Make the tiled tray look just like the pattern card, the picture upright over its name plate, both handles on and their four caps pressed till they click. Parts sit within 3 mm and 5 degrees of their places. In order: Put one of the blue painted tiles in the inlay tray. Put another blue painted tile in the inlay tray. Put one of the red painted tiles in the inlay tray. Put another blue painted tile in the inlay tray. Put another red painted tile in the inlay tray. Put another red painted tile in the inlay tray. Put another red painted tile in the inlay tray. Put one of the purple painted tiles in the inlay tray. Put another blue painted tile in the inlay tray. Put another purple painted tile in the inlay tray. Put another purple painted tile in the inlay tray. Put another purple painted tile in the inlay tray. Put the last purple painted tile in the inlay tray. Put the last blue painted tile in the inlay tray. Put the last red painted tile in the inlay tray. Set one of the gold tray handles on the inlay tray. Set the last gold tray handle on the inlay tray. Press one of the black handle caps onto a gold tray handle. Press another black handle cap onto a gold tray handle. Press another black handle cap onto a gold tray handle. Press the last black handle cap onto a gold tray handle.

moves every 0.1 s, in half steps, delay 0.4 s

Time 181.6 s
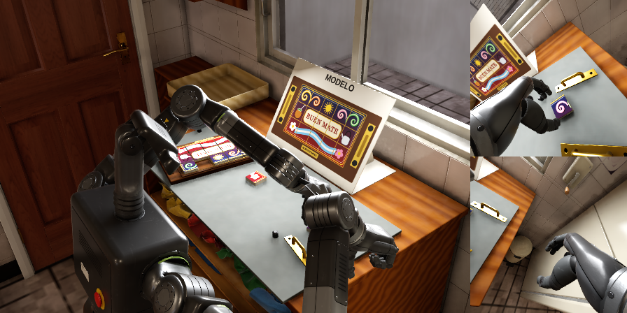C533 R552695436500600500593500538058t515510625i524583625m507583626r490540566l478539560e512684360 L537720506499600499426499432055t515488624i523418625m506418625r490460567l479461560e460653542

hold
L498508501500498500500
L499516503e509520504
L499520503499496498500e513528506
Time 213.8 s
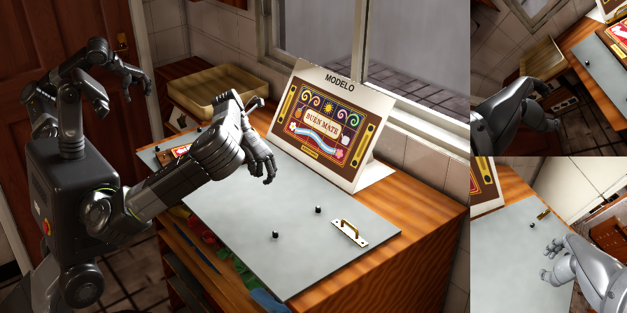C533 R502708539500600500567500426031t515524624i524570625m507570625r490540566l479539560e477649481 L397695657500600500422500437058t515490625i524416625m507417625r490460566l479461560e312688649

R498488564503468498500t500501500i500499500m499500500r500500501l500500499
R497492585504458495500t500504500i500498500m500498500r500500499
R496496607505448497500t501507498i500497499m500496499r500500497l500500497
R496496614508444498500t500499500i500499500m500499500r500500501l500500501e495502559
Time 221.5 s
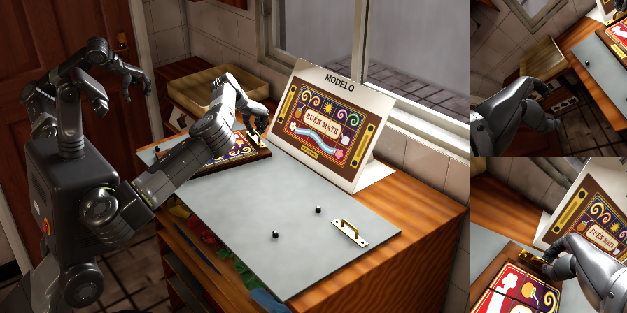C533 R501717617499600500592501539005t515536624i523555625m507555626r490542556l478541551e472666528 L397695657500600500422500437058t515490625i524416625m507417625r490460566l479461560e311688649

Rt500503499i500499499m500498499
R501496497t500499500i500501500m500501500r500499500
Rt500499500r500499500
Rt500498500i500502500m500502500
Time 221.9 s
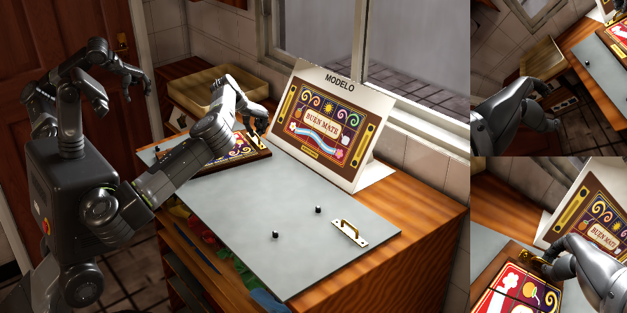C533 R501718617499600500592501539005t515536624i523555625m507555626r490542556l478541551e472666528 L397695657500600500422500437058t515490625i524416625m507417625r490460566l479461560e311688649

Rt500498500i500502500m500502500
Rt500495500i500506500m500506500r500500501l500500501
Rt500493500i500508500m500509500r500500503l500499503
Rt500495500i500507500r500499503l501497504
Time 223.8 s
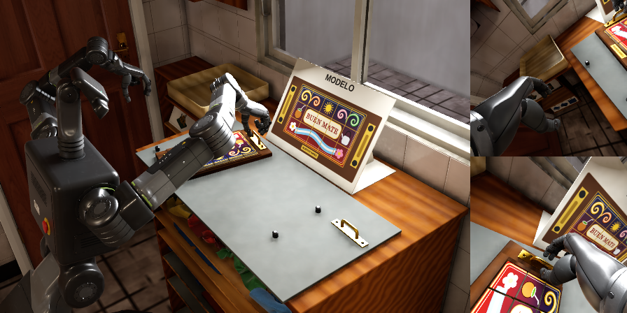C533 R501717617499600500592501539025t515527624i523566625m506567626r490541566l478539559e472666528 L397695657500600500422500437058t515490625i524416625m507417625r490460566l479461560e311688649

R553492387500496500500
R554496384500496500500
R554496384500496500500
R554498384498496501500
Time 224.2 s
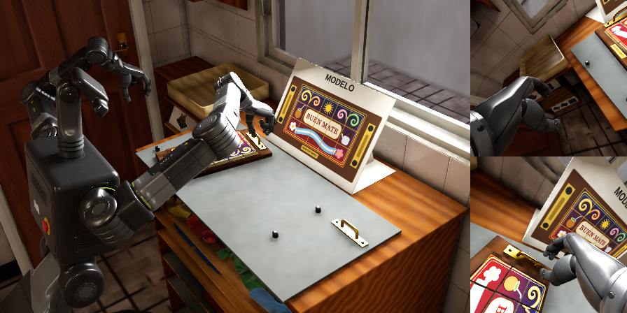C533 R505713607500600500592500540027t515526624i523567625m506568625r490541566l478539559e476662517 L397695657500600500422500437058t515490625i524416625m507417625r490460566l479461560e311688649

R556498383498496501500
R557498380500496500500e505514395
R555498381500496500500e499516401
R557498380500496500500e494520404
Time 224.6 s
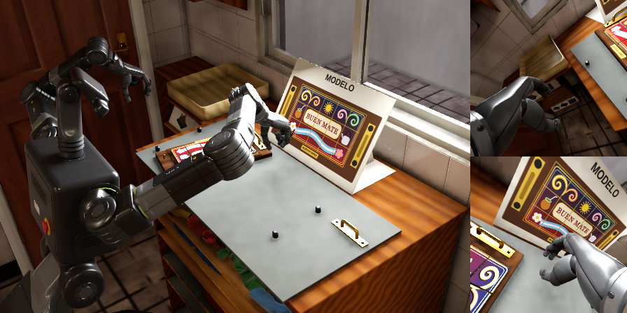C533 R517712584500600500591500542027t515526624i523567625m506568626r490541566l478539559e483662494 L397695657500600500422500437058t515490625i524416625m507417625r490460566l479461560e311688649

R554496384500496500500
R556498383500496500500
R556498383500496500500
R557498380500496500500
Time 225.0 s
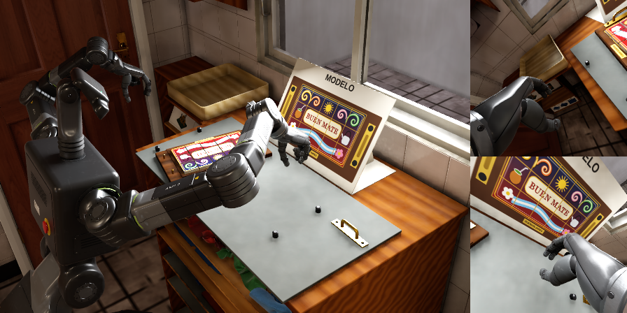C533 R528712560500600500589500545027t515526624i523567625m506568626r490541566l478539559e485665472 L397695657500600500422500437058t515490625i524416625m507417625r490460566l479461560e311688649

R555498381500496500500
R553498387500496500500e481522448
R551502390499496498500e481516456
R546506401499496498500e488518468
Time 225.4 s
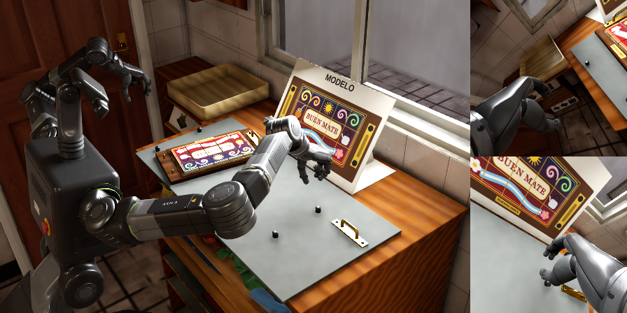C533 R538712540500600500588500547027t515526624i523567625m506568626r490541566l478539559e482671455 L397695657500600500422500437058t515490625i524416625m507417625r490460566l479461560e311688649

R539512414e489520474
R528518441500498500500
R515520466
R505514485
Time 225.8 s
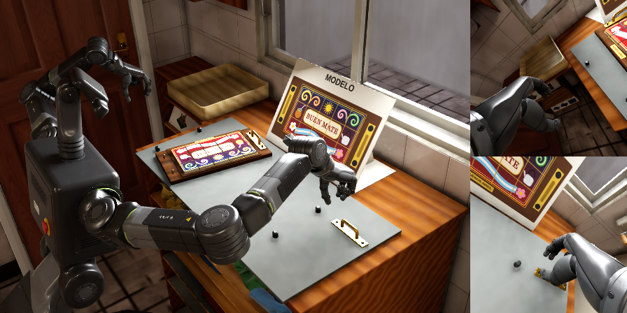C533 R551712514500600500586500550027t515526624i523567625m506568626r490541566l478539559e478676443 L397695657500600500422500437058t515490625i524416625m507417625r490460566l479461560e311688649

R500504496
hold
R497498499
hold
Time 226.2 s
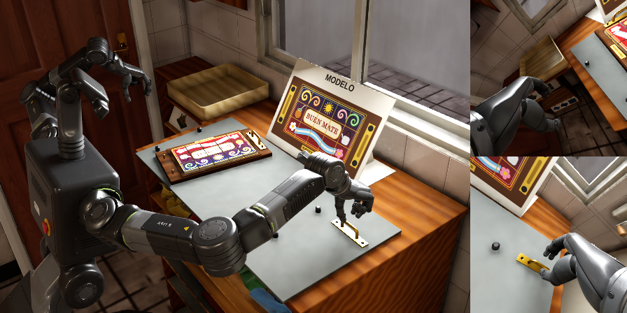C533 R557716501500600500585500552027t515526624i523567625m506568626r490541566l478539559e477679439 L398695656500600500422500437058t515490625i524416625m507417625r490460566l479461560e311688649

R497502499t500502500i500499500m500499500
R497512502t501507499i500497500m500497499r500500499l501500499
R497522502500502500500t500502500i500499500m500499500r500499500l501500500
R496524500t501505499i500497499m500497499r500500499
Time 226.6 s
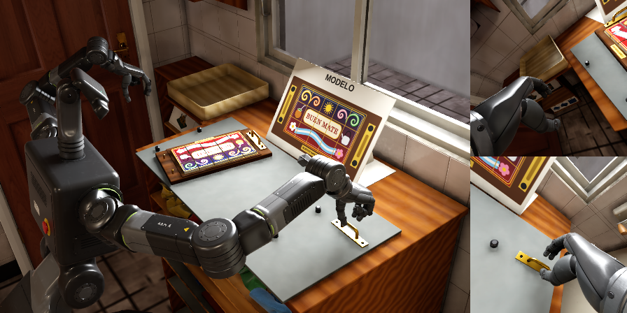C533 R558717500500600500586500552027t515526624i523567625m506568626r490541566l478539559e477680439 L397695657500600500422500437058t515490625i524416625m507417625r490460566l479461560e311688649

R496516500500502500500t500499500i500499500m500499500r500500501l500500501
Rt500502500i500498500r499500500
Rt500506498i500497499m500498499r500500497l500501498
Rt500499500i500501500m500500501r499500500l500501500
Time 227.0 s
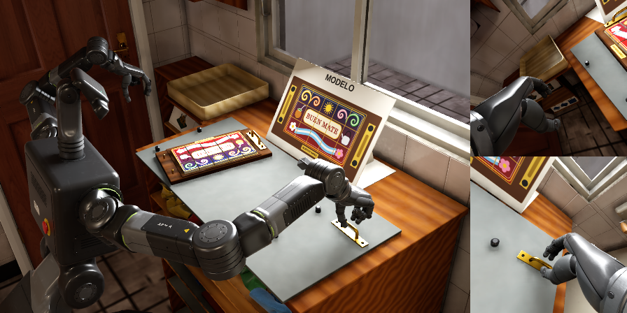C533 R557720500500600500586500551021t515530624i523565625m506566625r490540566l479539559e477681438 L397695657500600500422500437058t515490625i524416625m507417625r490460566l479461560e311688649

Rt500497501m500500501r500500501l500500501
Rt500498502i500500501m500499501
R499498498t500502501i500496501m500495500
Rt500505500i500495500m500494500
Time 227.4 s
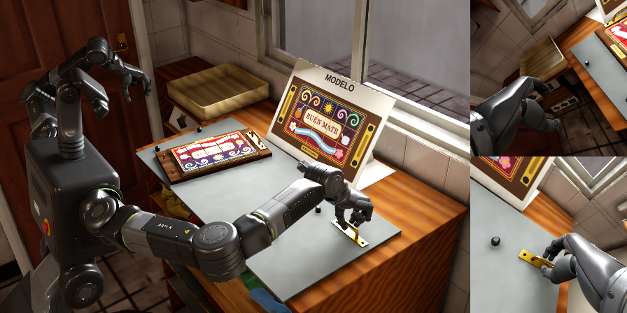C533 R557722500500600500586500551014t515534623i523562625m506564624r490540564l479539558e477681438 L397695657500600500422500437058t515490625i524416625m507417625r490460566l479461560e311688649

Rt500506500i500494500m500494500
Rt500505500i500494500m500494500
Rt500505500i500494500m500499500
Rt500502499i500498499m500498499
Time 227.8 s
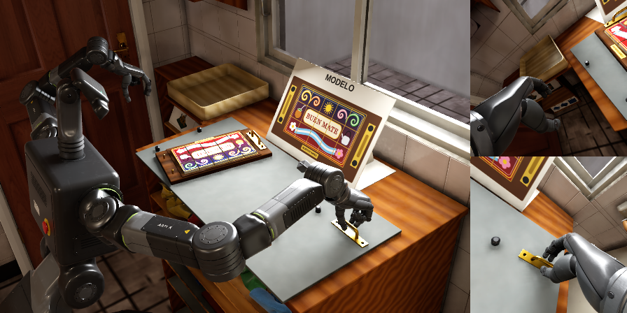C533 R557722500500600500586500551017t515531625i523563626m506563626r490540566l478539560e477681438 L397695657500600500422500437058t515490625i524416625m507417625r490460566l479461560e311688649

Rt500506498i499497499m500497498r500500499l500500499
Rt501510496i499495498m500494497r500500497l501500497
Rt501511496
Ri499494498m500494498r500500497l501501497
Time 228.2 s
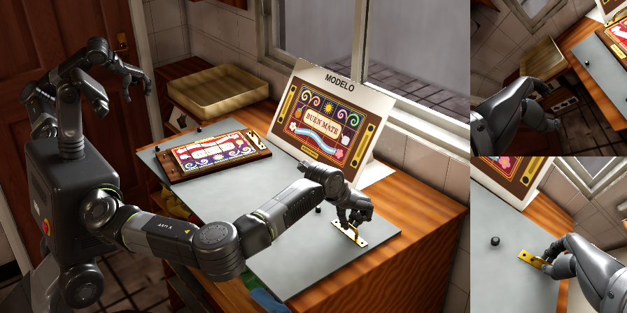C533 R557722500500600500586500551007t515536625i524557626m506557626r490540566l478539560e477681438 L397695657500600500422500437058t515490625i524416625m507417625r490460566l479461560e311688649

Rr500500497l501501497
R497494499
R491478505r500500497l500500498
R481462511
R456452528499502498500t501511497r500501497l500500498
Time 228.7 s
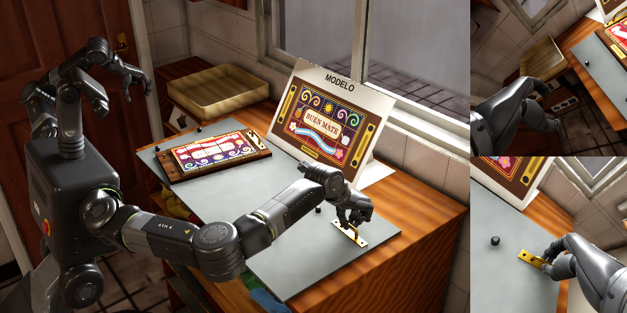C533 R557722500500600500586500551005t515537624i524556626m507557626r490540563l479540556e477681438 L397695657500600500422500437058t515490625i524416625m507417625r490460566l479461560e311688649

R432456543
R412464559500502500500
R400476567501504502500r500501498l500501498e492484495
R391486572e497482502
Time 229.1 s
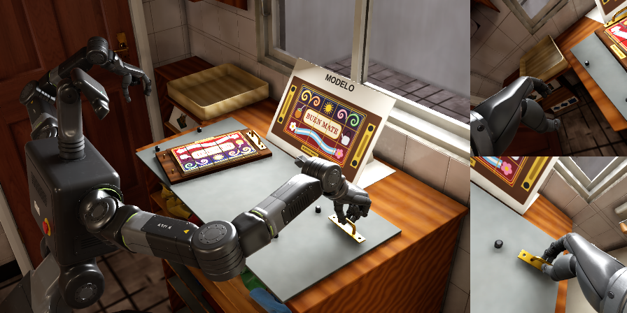C533 R556719501500600500586500551005t515537624i524556626m507556626r490540560l479540554e476681438 L398695656500600500422500437058t515490625i524416625m507417625r490460566l479461560e311688649

R390488573500502500500e502480511
R388492574498502501500r499501499l500501499e506476518
R390490573500504500500
R390490573501504502500
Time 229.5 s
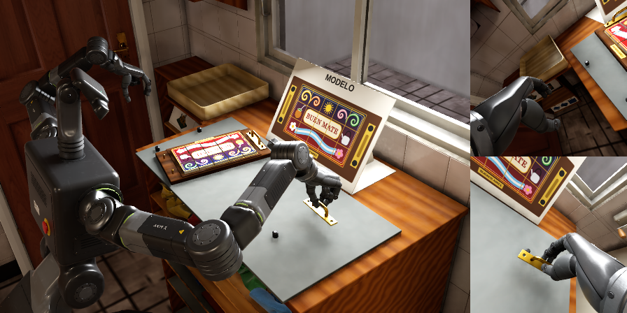C533 R540712512500600500587500549005t515537624i524556626m507557626r490541558l479540552e475678436 L397695656500600500422500437058t515490625i524416625m507417625r490460566l479461560e311688649

R390490573501504502500
R390490573e515450563
R390490573498502501500e512442572
R387490572500504500500e509440585
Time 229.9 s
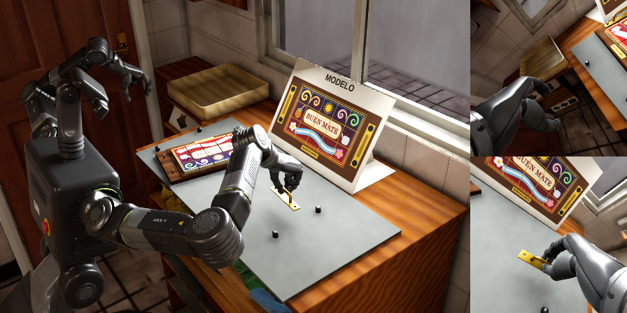C533 R515711529501600500589499546005t515537624i524556626m507557626r490542556l478542551e475673440 L397695657500600500422500437058t515490625i524416625m507417625r490460566l479461560e311688649

R389492571501504502500e505442595
R389492571501504502500e497440604
R390488573e487440615
R390490573500502500500e479444617
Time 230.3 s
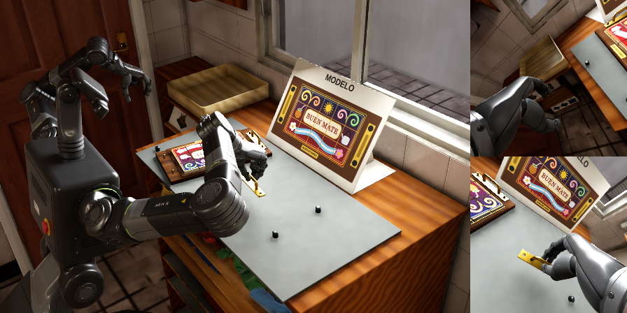C533 R492709544501600499590500545005t515537624i524556626m507557626r489542556l478542551e478664452 L397695657500600500422500437058t515490625i524416625m507417625r490460566l479461560e311688649

R391490572501504502500e469450621
R390490570e458454621
R392490569501504502500e449460617
R396492567e442468614
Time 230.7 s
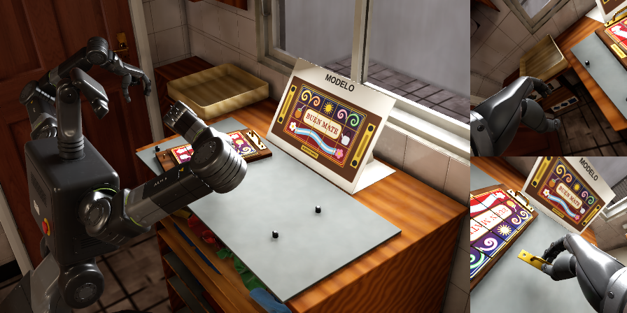C533 R470708559501600500591500542005t515537624i524556626m507557626r489542556l478542551e478652473 L397695657500600500422500437058t515490625i524416625m507417625r490460566l479461560e311688649

R399498565500502500500e438478607
R408508557500502500500e439488597
R424520548e447498583
R449526532
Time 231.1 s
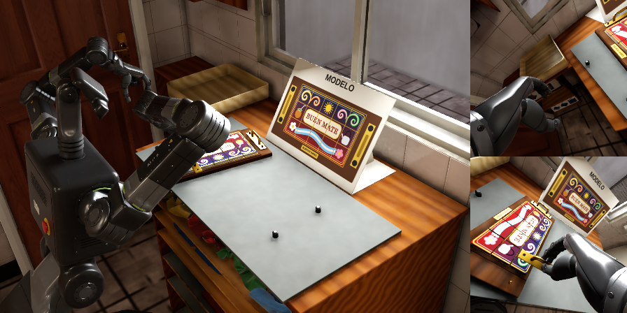C533 R450706573500600500592500540005t515537624i524556626m507557626r489542556l478542551e470642497 L397695657500600500422500437058t515490625i524416625m507417625r490460566l479461560e312688649

R473528514
R492518502
hold
hold
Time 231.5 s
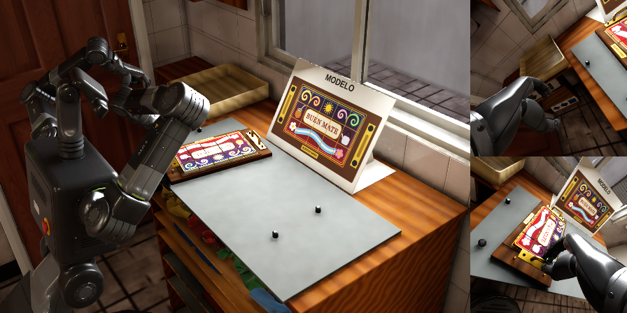C533 R430709586501600499592500538005t515537624i524556626m507557626r489542556l478542551e458639517 L397695657500600500422500437058t515490625i524416625m507417625r490460566l479461560e312688649

hold
R498498497501502502500
R502500496
R507502496500502504500t502511497m499494497r500501500
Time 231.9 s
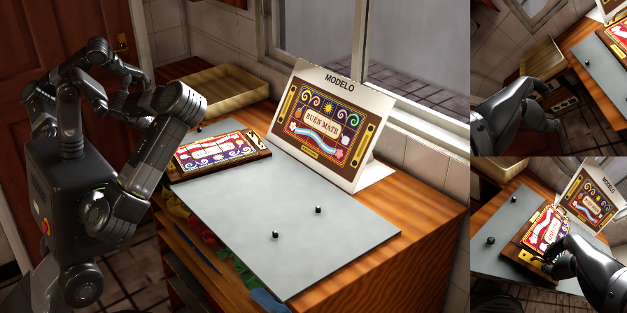C533 R428713588500600499592500539005t515537624i524556626m507557626r489542556l478542551e456640522 L397695657500600500422500437058t515490625i524416625m507417625r490460566l479461560e312688649

R507502496
R502502496
R499502498
R499504498
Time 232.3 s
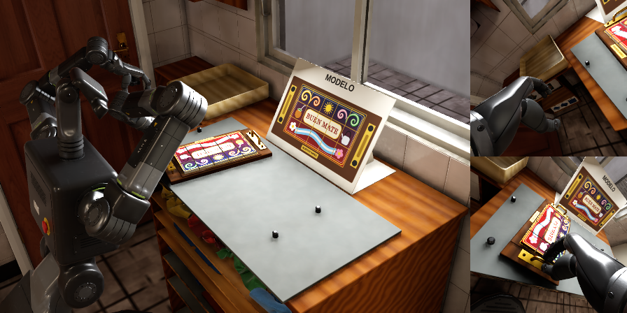C533 R428713587500600500593501538005t515537624i524556626m507557626r489542556l478542551e456640522 L397695657500600500422500437058t515490625i524416625m507417625r490460566l479461560e312688649

R499504498
R500506496
R501496497
R499494498
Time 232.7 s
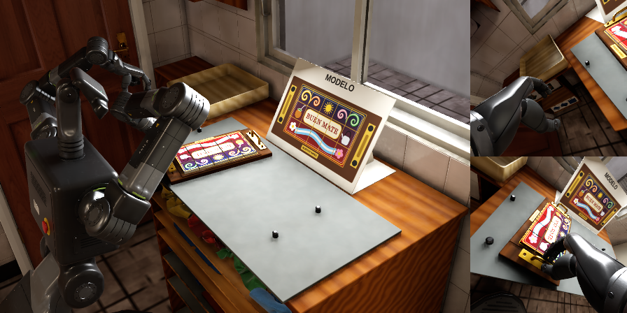C533 R429714587498600499593502537005t516537625i524556626m506556626r490543556l478542550e457641522 L397695657500600500422500437058t515490625i524416625m507417625r490460566l479461560e312688649

hold
hold
hold
hold
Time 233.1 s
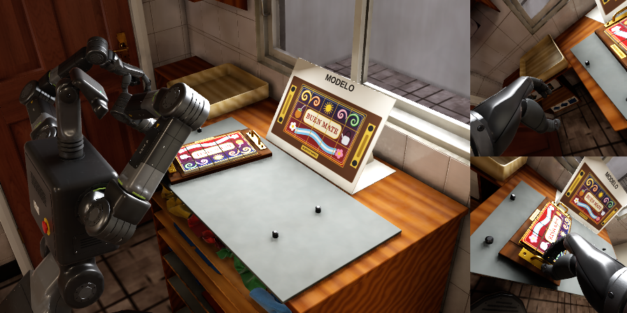C533 R429715587498600499593502537005t516537625i524556626m506556626r490543556l478542550e457642522 L397695657500600500422500437058t515490625i524416625m507417625r490460566l479461560e312688649

R501490497
R501482497500498500500
hold
hold
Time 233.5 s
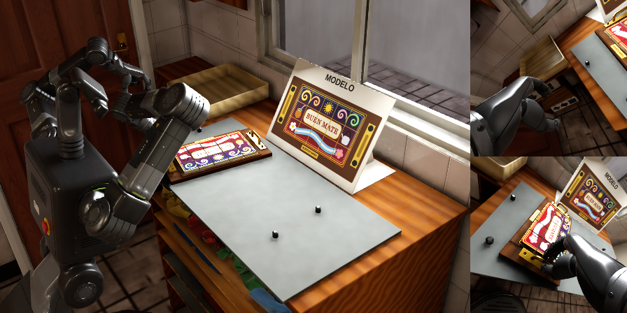C533 R429714587498600499593502537005t516537625i524556626m506556626r490543556l478542550e457641522 L397695657500600500422500437058t515490625i524416625m507417625r490460566l479461560e312688649

hold
hold
hold
R498498497499498498500
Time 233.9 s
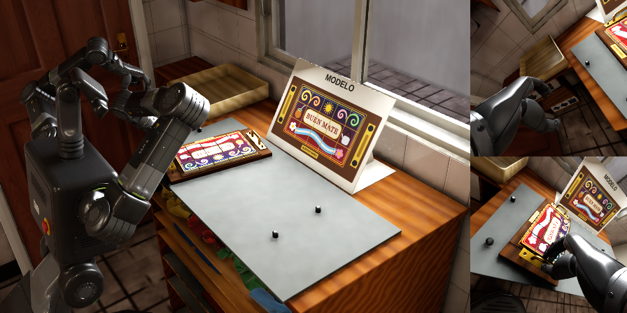C533 R429713587498600499592502538005t516537625i524556626m506556626r490543556l478542550e457641521 L397695657500600500422500437058t515490625i524416625m507417625r490460566l479461560e312688649

R498502497498494497500t501511496m500496498
R498506497498494497500
R499506498
R499504498
R501502497
R500504496
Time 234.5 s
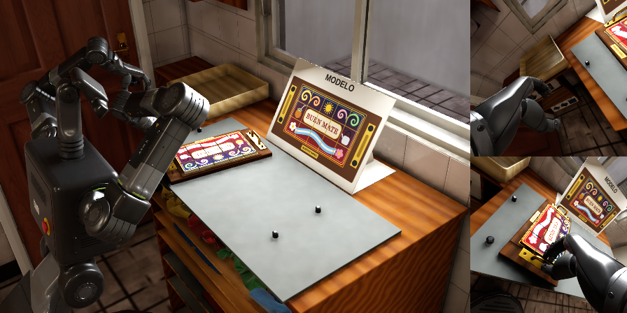C533 R429713587500600498591501540005t516537625i524556626m507556626r490543556l478542550e457641521 L397695657500600500422500437058t515490625i524416625m507417625r490460566l479461560e312688649

R501504497
R501496497
hold
R500494496
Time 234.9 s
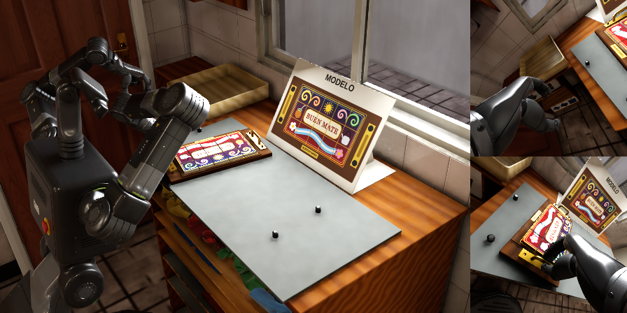C533 R429714587500600498591501541005t516537624i524557626m507556626r490543556l478542550e457641522 L397695657500600500422500437058t515490625i524416625m507417625r490460566l479461560e312688649

hold
hold
hold
R499490498500498500500
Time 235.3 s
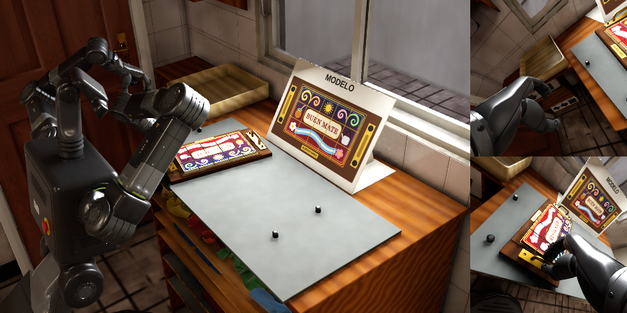C533 R429715587500600498591501541005t516537624i524557626m507557626r490543556l478542550e457642522 L397695657500600500422500437058t515490625i524416625m507417625r490460566l479461560e312688649

R499484498
R499484498
hold
hold
hold
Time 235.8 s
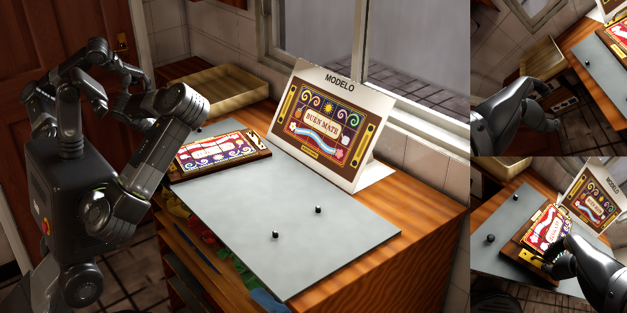C533 R429714587500600498591501541005t516537624i524557626m507557626r490543556l478542550e457641522 L397695657500600500422500437058t515490625i524416625m507417625r490460566l479461560e312688649

R501500497499500503500
R503502498499504505500
R505504497500504507500
R502504496
R501504497
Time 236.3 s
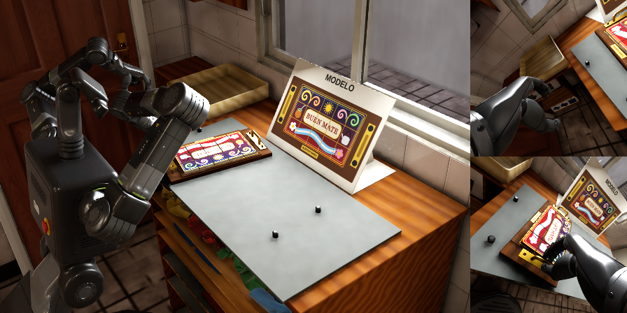C533 R429713588500600498591501542005t516537624i524557626m507557626r490543556l478542550e457641522 L397695657500600500422500437058t515490625i524416625m507417625r490460566l479461560e312688649

R499504498
R499504498
R500504496
R500506496
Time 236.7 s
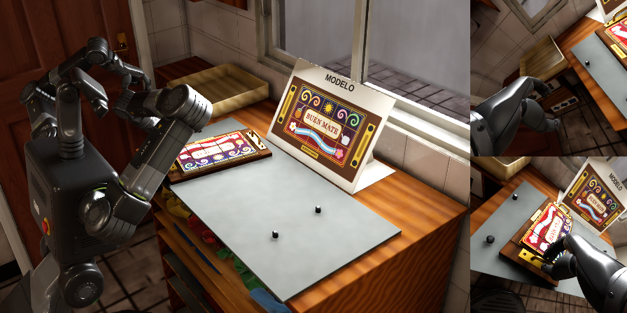C533 R429714587496600497592505540005t516537624i524557626m507557626r490543556l478542550e459642521 L397695657500600500422500437058t515490625i524416625m507417625r490460566l479461560e312688649

R501496497
hold
Rt500509497i499494497m499495498
R498498497
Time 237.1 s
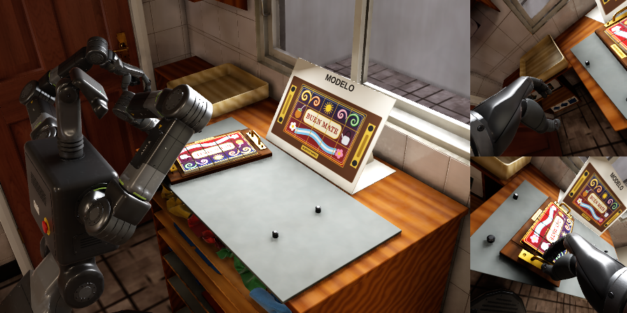C533 R429715588496600497591505540005t516537624i524557626m507557626r490543556l478542550e459643522 L397695657500600500422500437058t515490625i524416625m507417625r490460566l479461560e312688649

hold
hold
R500486496502502499500
R500478496
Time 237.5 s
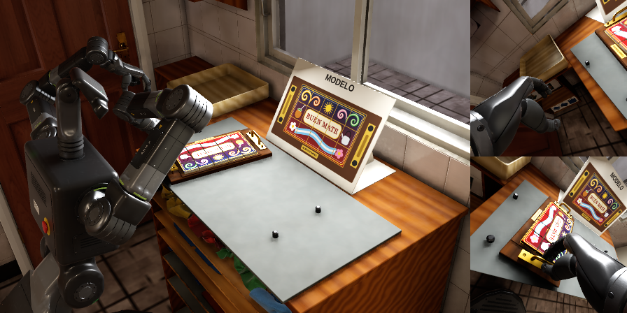C533 R429715588496600497591505540004t516538624i524556626m507557626r490543556l478542550e459643522 L397695657500600500422500437058t515490625i524416625m507417625r490460566l479461560e312688649

R499480498
hold
hold
hold
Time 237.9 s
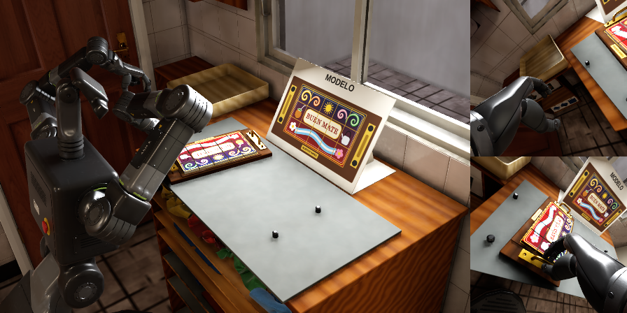C533 R429715587496600497592505540004t516537624i524556625m506556626r490543556l478542550e459643522 L397695657500600500422500437058t515490625i524416625m507417625r490460566l479461560e312688649

hold
R500498496
hold
R502498496
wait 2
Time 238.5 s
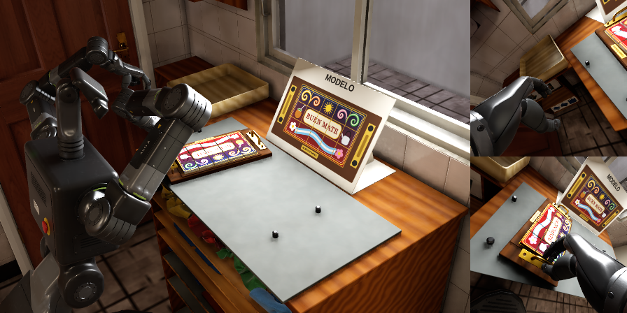C533 R429712588496600498592504539004t516537624i524556625m506556626r490543556l478542550e458642521 L397695657500600500422500437058t515490625i524416625m507417625r490460566l479461560e312688649

hold
R495498496501500497500
R492502495501500495500
R491504493502502492500
R495504496
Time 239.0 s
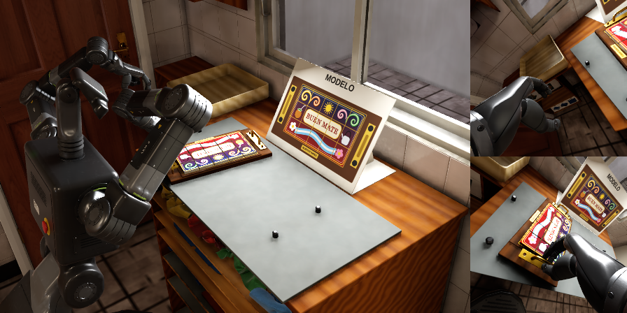C533 R430713587496600498592504539004t516537624i524556625m506556626r490543556l478542550e459642521 L397695657500600500422500437058t515490625i524416625m507417625r490460566l479461560e312688649

R496504498
R499504498
R500504496
R500504496
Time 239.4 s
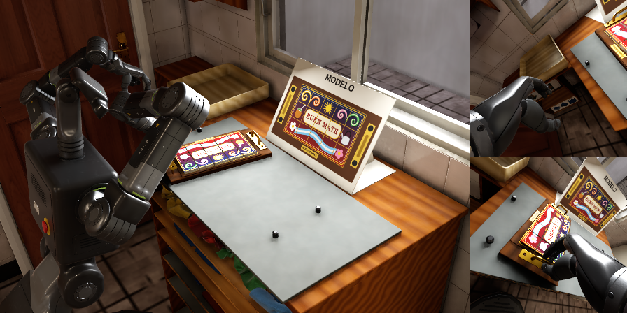C533 R428714587500600499592500539004t516537624i524556625m506556626r490543556l478542550e457641522 L397695657500600500422500437058t515490625i524416625m507417625r490460566l479461560e312688649

R499504498
R499506498
R501510497
R500510496e505512509
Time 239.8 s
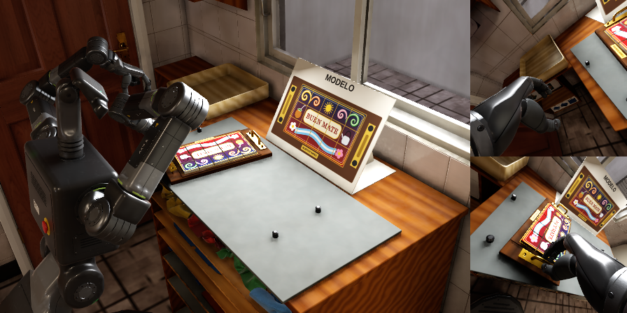C533 R428715587500600499592500538004t516537624i524556625m506556626r490543556l478542550e456641523 L397695657500600500422500437058t515490625i524416625m507417625r490460566l479461560e312688649

R500510496e508514509
Re504510507
hold
hold
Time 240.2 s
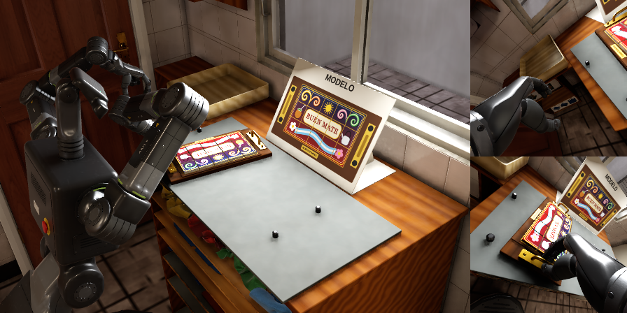C533 R428717587500600499592500538004t516537624i524556625m506556625r490543556l478542550e457642524 L397695657500600500422500437058t515490625i524416625m507417625r490460566l479461560e312688649

R499496498
hold
Rt500505498i499497499m500498499
Rt500501500i500499500m500499500e506510506
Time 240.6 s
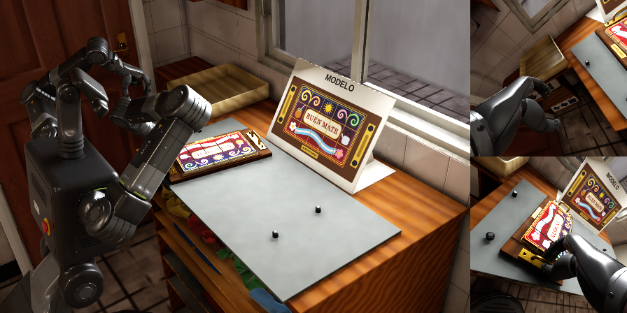C533 R428718587500600499592500538004t516537624i524556625m506556625r490543556l478542550e458644525 L397695657500600500422500437058t515490625i524416625m507417625r490460566l479461560e312688649

R501496497t500499500i500501500m500501500
R501492497t500499500i500502500m500502500
Rt500498500i500502500m500503500
R498494497t500498500i500503500m500503500
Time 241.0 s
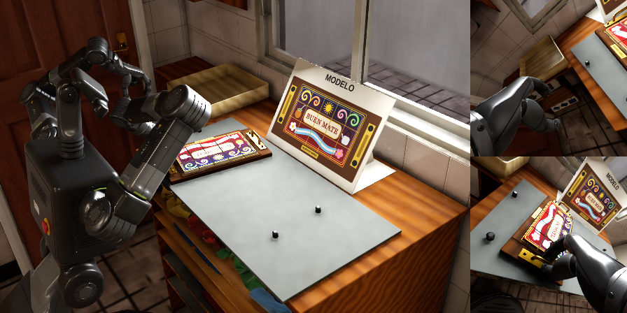C533 R428718587500600499592500538005t516537624i524556625m506556626r490543556l478542550e458644525 L397695657500600500422500437058t515490625i524416625m507417625r490460566l479461560e312688649

Rt500492500i500508500m500508499r500499502l500499501
Rr500500504l501498505
Rr500499504l501499504
Rr500498506l501499506
